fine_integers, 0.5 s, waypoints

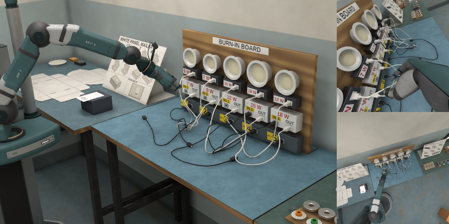R 432 601 203, -13 87 -48, 85 -15 -50, 15, tips 16 26 125, 15 68 126, 7 43 74. Base. Camera 1688 -685 802, -66 65 -38, 71 70 -5
43228,60070,20344,-17893,-11147,-5019,1475,1551,2579,12465,1494,6769,12558,667,4340,7433,0,0,0

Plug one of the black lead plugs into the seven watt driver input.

40836,54106,19997,-18005,-11000,-5122,1458,1539,2595,12464,1473,6813,12563,663,4345,7448,2,0,2
